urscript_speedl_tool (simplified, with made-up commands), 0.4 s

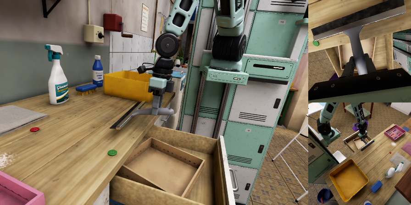R 29 216 556, -4 100 -3, 31 4 95, 30. Camera 1183, 3 32 95, 100 -10 0

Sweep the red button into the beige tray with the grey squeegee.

speedl(in_tool([0.218, -0.071, -0.016, 0.07, -0.26, 0.05]), a=5)
rq_move(255)
